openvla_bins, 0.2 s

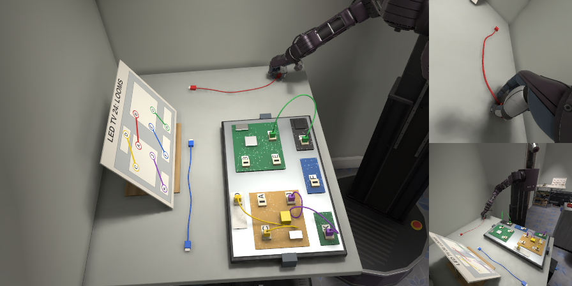R 251 -264 1512, 7 60 80, -93 -25 28, 10, tips 12 23 104, 13 55 105, 5 37 62, -8 34 56, -18 33 50. Base. Camera 1040, -6 -62 -78

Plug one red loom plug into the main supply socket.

128 126 124 128 128 128 32 128 128 128 128 128 128 128 128 128 128 128 128 128 128 128 128 128 128
